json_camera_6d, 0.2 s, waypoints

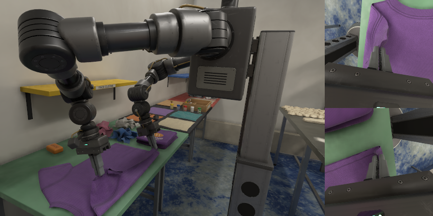R -42 200 967, 31 95 7, 86 -25 -44, 4. L -215 218 645, 22 97 11, -89 15 43, 4. Base. Camera 467, 6 -97 -23
{"right": {"position": [-0.042, 0.200, 0.967], "rotation": [0.396, -0.196, 0.897, 0.864, -0.253, -0.436], "gripper": 0.004}, "left": {"position": [-0.215, 0.218, 0.645], "rotation": [-0.397, 0.194, -0.897, -0.892, 0.150, 0.427], "gripper": 0.004}, "base": [0.000, 0.000, 0.000]}

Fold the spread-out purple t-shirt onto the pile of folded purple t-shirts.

{"right": {"position": [-0.049, 0.203, 0.972], "rotation": [0.395, -0.196, 0.898, 0.840, -0.319, -0.439], "gripper": 0.000}, "left": {"position": [-0.237, 0.228, 0.656], "rotation": [-0.397, 0.192, -0.898, -0.880, 0.199, 0.432], "gripper": 0.000}, "base": [0.000, 0.000, 0.000]}
